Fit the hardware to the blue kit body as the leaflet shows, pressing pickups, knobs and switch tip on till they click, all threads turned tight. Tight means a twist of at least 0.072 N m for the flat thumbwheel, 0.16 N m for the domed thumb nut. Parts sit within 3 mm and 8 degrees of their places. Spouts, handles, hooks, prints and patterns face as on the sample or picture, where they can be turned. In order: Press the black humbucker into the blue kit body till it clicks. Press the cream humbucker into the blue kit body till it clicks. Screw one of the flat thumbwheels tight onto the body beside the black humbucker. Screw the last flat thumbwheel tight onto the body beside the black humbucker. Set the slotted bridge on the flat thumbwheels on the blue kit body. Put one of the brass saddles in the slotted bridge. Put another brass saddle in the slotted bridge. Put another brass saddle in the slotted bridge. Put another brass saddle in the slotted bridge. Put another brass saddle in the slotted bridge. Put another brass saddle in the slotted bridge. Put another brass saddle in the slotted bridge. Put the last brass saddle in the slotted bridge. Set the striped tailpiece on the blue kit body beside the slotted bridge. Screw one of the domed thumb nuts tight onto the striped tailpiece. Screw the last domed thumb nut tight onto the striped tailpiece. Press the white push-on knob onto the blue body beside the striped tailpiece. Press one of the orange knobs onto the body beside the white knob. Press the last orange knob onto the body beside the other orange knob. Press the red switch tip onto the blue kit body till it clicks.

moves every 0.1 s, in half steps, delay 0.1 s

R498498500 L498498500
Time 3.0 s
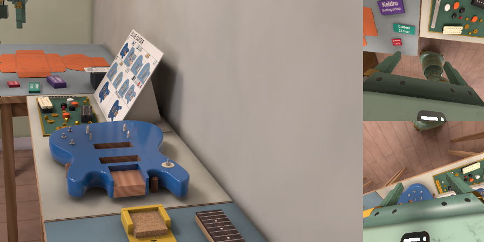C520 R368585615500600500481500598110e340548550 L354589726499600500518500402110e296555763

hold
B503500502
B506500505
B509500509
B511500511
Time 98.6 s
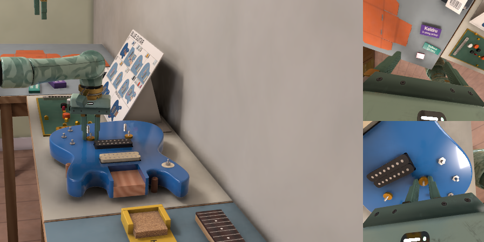C520 R443644595501600501400501490024e386587549 L359589780499600499546500411110e289552787

hold
R500500500500514500500
R500500500500530500500
R500500500500540500500
R500500500500542500510
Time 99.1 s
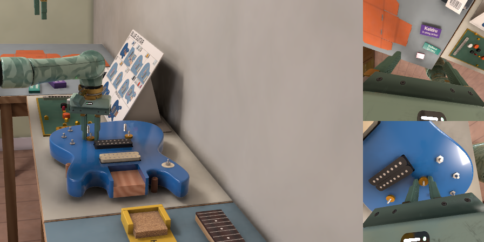C520 R443644595501600500400501506024e386587549 L359589780499600499546500411110e289552787

R500500500500536498508
R500498500500526498500
R498498500500514500500
hold
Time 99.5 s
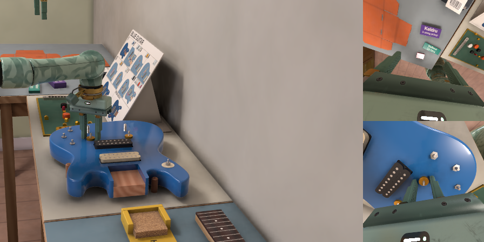C520 R443644595501600500403501525032e385587548 L359589780499600499546500411110e289552787

hold
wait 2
R500484500
R498466502500498500500
R492452519500490500500
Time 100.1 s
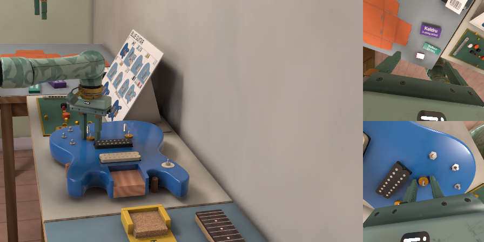C520 R443643595501600500403501526032e386587549 L359589780499600499546500411110e289552787

R483448542500478500497
R469464579500462500500
R460486604500452500500
R454502618500448500500e547492544
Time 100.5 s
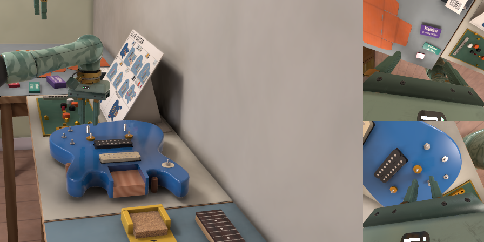C520 R438633606501600501400501506029e390585553 L359589780499600499546500411110e289552787

R452508619500448502500e551490550
R452510619500448502500
R452510619502448500500
R452510619502446500500
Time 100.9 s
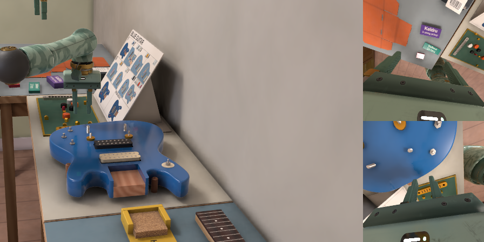C520 R429635631501600500405501469029e402584565 L359589780499600499546500411110e289552787

R452510619502446500500
R452510619502448502500
R452510619502448502500
R454510620502448500500
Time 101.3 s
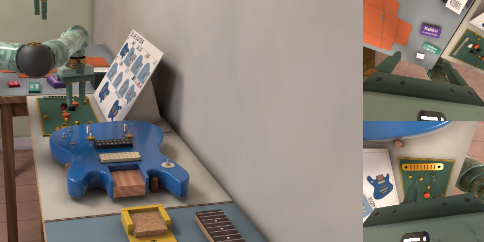C520 R419637655500600500423500436029e412584585 L359589780499600499546500411110e289552787

R454510620502446500500
R454512620502446500500
R452512621502448500500e508494624
R452510621502448500500e500494625
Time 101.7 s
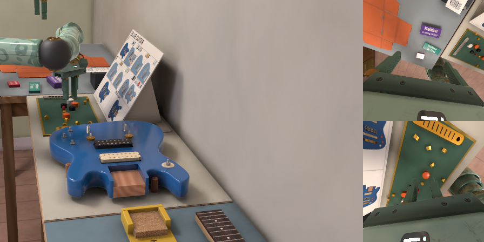C520 R409640680500600500452500412029e416584610 L359589780499600499546500411110e289552787

R454508622502448500500
R456512620502448500500
R456510620502448498500
R455514614502448498500
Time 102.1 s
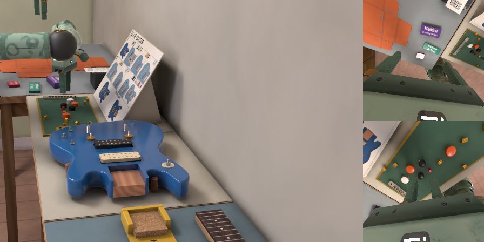C520 R400641701499600500483500401029e414583629 L359589780499600499546500411110e289552787

R458518606502452500500
R468530583502460500500
R482536556504470500500
R491532527504482500500
